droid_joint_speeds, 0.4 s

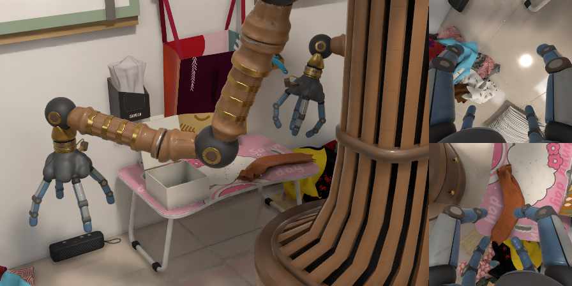R joints 69 55 -109 107 66 -70 79, 555 -186 395, 0 36 -93, 81 -55 -21, 84, tips 0 -52 179, 52 0 179, 0 52 179, -52 0 179. L joints 26 16 19 89 -5 -104 45, 511 612 349, 0 0 -100, 0 -100 0, 195, tips 0 110 179, 110 0 179, 0 -110 179, -110 0 179. Torso joints 14. Base. Camera -1020 1072 1197, 79 -47 -39, -52 -85 -2

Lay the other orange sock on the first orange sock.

[0.45, -0.19, 0.07, -0.52, 0.74, 0.11, -0.96, 0.57, 0.000, 0.000, 0.000, 0.000, 0.000, 0.000, 0.000, 0.000, 0.000, 0.000, 0.000, 0.000, 0.00, 0.00, 0.00, 0.00, 0.00, 0.00, 0.00, 0.00, 0.000, 0.000, 0.000, 0.000, 0.000, 0.000, 0.000, 0.000, 0.000, 0.000, 0.000, 0.000, 0.000, 0.000, 0.000, 0.000]
